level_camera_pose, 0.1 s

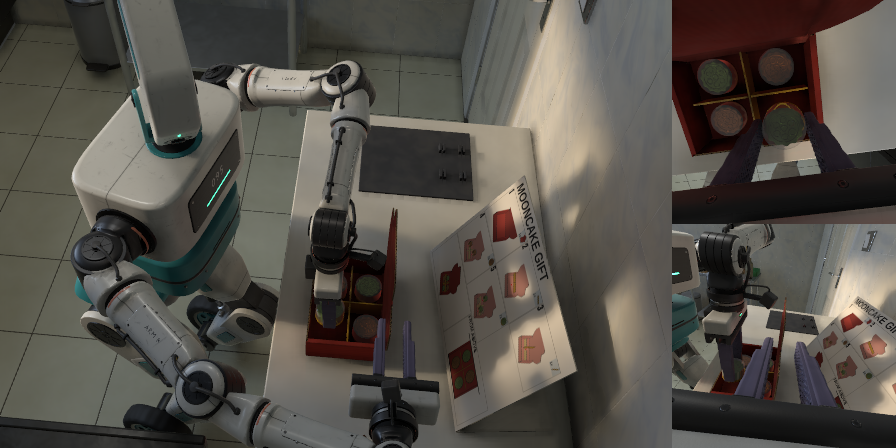R 133 981 541, 8 26 96, 100 0 -9, 30. L 34 1156 683, 4 100 0, -8 1 -100, 56. Base. Camera 1256, 3 79 61, 100 -4 0
R533745385508526596600500491030 L509789421504600500492501400056 B500500500

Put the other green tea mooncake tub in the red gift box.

L509789421504600500492500400051
